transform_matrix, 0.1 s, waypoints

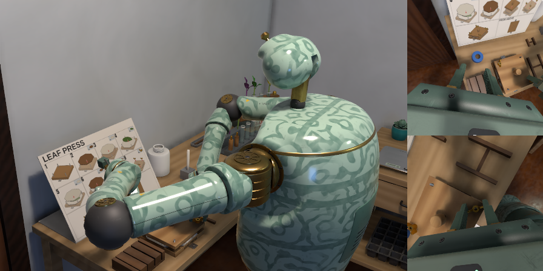R 354 -28 884, 27 -31 -91, -78 -63 -1, 34. L 468 244 1022, 52 -30 -80, -49 -87 1, 42. Base. Camera -338 1020 1759, 50 -76 -42, -83 -56 4
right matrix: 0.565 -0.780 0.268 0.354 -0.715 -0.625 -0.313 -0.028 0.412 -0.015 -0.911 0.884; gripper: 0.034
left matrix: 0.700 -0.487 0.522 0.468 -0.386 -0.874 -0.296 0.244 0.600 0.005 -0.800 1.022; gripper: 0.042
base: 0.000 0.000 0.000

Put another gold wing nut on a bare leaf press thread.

right matrix: 0.567 -0.778 0.270 0.354 -0.713 -0.628 -0.313 -0.029 0.413 -0.015 -0.911 0.887; gripper: 0.000
left matrix: 0.701 -0.486 0.521 0.468 -0.388 -0.874 -0.294 0.244 0.598 0.004 -0.801 1.023
base: 0.001 -0.001 0.000
